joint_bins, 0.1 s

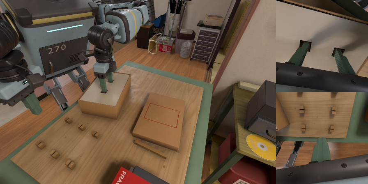R joints 150 55 -114 113 -74 85 24, 470 -280 163, 1 0 -100, 50 -87 0, 0. L joints 132 13 -101 101 99 -80 -64, 448 -4 99, 1 0 -100, -50 86 0, 64. Torso joints 361. Base. Camera 873 -297 477, -49 59 -64, 75 66 4

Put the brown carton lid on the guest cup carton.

127 126 129 126 127 126 129 0 129 129 129 128 129 127 127 149 128 128 128 128
